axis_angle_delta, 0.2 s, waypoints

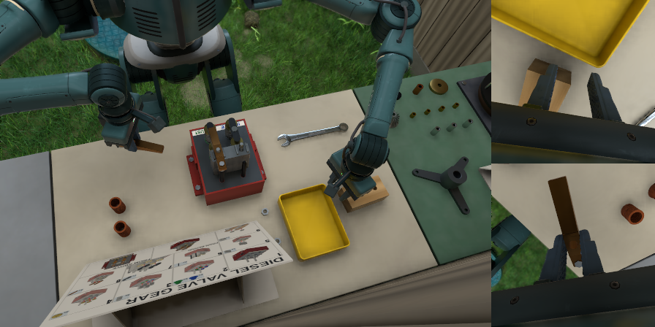R 315 -160 154, -1 -2 -100, 91 -42 0, 18. L 519 301 60, 0 0 -100, -97 -25 0, 39. Base. Camera 754 -57 881, -40 17 -90, 28 96 5

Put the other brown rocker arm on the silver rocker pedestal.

right position: 1.6 4.3 3.2; rotation: 0.02 0.00 1.00 20.7; gripper: 0.8
left position: 0.0 0.0 0.1; rotation: -0.72 -0.64 -0.27 0.1
base: 0.0 0.0 0.0
